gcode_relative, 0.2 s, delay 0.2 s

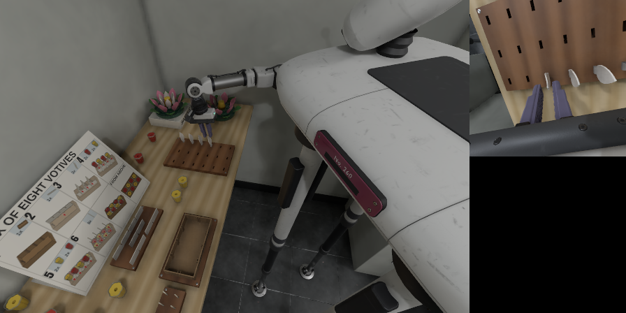R 610 301 87, -15 -11 -98, 46 87 -17, 17. Base. Camera -153 407 768, 65 -20 -74, -30 -95 0

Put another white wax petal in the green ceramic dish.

G91 G1 X-1.5 Y-0.7 Z-11.0
